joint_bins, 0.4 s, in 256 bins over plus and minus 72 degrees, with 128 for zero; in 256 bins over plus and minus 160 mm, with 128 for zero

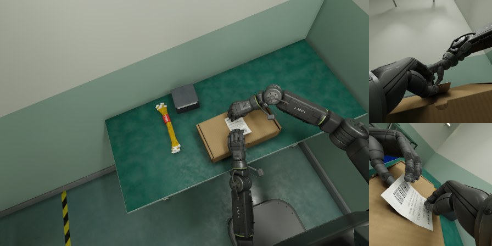R joints 59 21 -56 71 -85 57 131, 592 13 98, 7 32 -94, 19 93 33, 0, tips 12 38 103, 18 43 106, 4 41 105, -10 42 102, -23 44 92. L joints -6 2 -21 112 -50 -1 73, 510 13 118, 77 -55 -33, -48 -16 -86, 16, tips 12 -24 104, 18 -51 105, 4 -54 106, -10 -61 102, -23 -62 91. Torso joints 686. Base. Camera 258 233 1002, 41 -1 -91, -35 -93 -14

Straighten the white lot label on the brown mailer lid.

124 137 126 149 123 124 141 0 128 128 128 128 128 128 128 128 128 128 128 128 128 128 128 128 128 128 128 128 128 128 97 128 132 128 128 128 129 128 128 128 128 132 128 128 132 128 128 128 128 128
